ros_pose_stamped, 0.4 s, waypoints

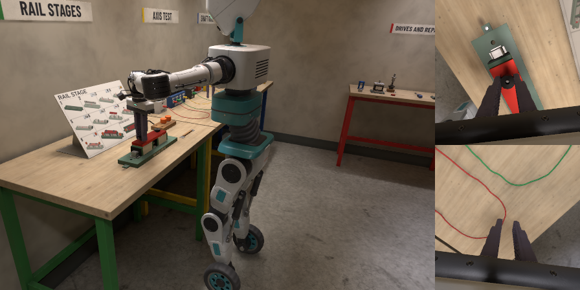R 405 -414 122, 0 0 -100, -77 -64 0, 22. L 339 357 94, 0 0 -100, 98 -20 0, 27. Base. Camera -499 1332 588, 40 -83 -38, -89 -45 5
right_pose: {position: {x: 0.4046, y: -0.4144, z: 0.1222}, orientation: {x: 0.904, y: -0.427, z: -0.001, w: 0.000}}
right_gripper: {position: 0.0225}
left_pose: {position: {x: 0.3391, y: 0.3571, z: 0.0943}, orientation: {x: 0.775, y: 0.632, z: 0.001, w: 0.000}}
left_gripper: {position: 0.0269}
base: {forward: 0.0000, left: 0.0000, turn_left: 0.000}

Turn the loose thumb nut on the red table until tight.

right_pose: {position: {x: 0.4043, y: -0.4144, z: 0.1224}, orientation: {x: 0.904, y: -0.427, z: -0.001, w: 0.000}}
left_pose: {position: {x: 0.3390, y: 0.3571, z: 0.0944}, orientation: {x: 0.966, y: 0.259, z: 0.001, w: 0.001}}
left_gripper: {position: 0.0000}
